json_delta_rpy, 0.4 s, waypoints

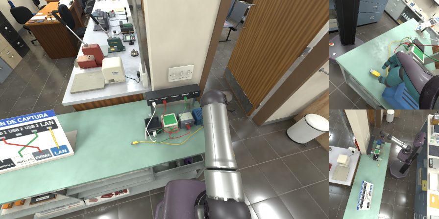R 554 -48 901, -8 -6 -99, -63 78 0, 13, tips 15 27 124, 15 67 126, 6 44 74, -10 40 66, -21 39 59. Base. Camera 19 166 1685, 63 10 -77, 16 -99 0

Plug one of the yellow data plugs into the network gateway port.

{"arm": {"position": {"x": -2.0, "y": -2.4, "z": -35.1}, "rotation": {"roll": 0.6, "pitch": -0.5, "yaw": -1.7}, "thumb": {"thumb_x": -0.1, "thumb_y": 0.5, "thumb_z": 0.1}, "index": {"index_x": 0.5, "index_y": 0.4, "index_z": 0.2}, "middle": {"middle_x": -0.8, "middle_y": 0.1, "middle_z": 0.2}, "ring": {"ring_x": -0.1, "ring_y": 0.2, "ring_z": 0.0}, "little": {"little_x": 0.3, "little_y": 0.0, "little_z": 0.0}}, "base": {"forward": 0.1, "left": 0.0, "turn_left": 0.0}}
